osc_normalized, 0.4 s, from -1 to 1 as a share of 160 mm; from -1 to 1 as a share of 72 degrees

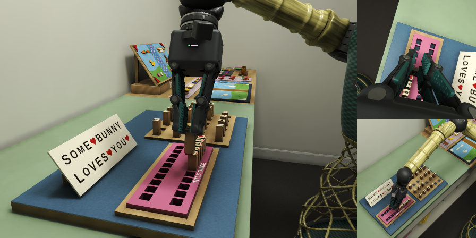R 781 296 900, 17 39 -91, 91 -42 -1, 15. Camera 866 703 1036, -16 -94 -30, -99 16 1

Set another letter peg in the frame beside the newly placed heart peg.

[-0.003, -0.005, -0.082, 0.004, 0.009, 0.000, 0.85]
